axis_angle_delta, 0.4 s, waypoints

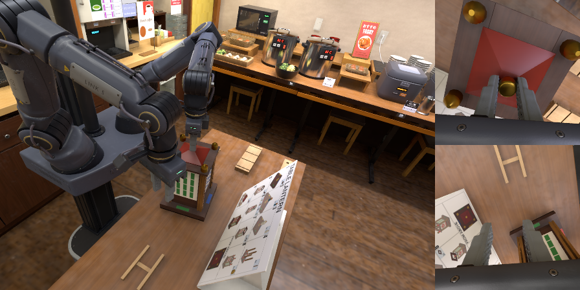R 482 -201 313, 0 0 -100, -97 23 0, 36. L 423 40 277, 0 0 -100, -45 89 0, 21. Base. Camera 733 -510 772, -30 74 -61, 89 45 11

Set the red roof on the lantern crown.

right position: 0.0 0.0 0.0
left position: 0.0 0.0 -0.1; rotation: -0.14 0.99 -0.02 0.1; gripper: 3.9
base: 0.0 0.0 0.0
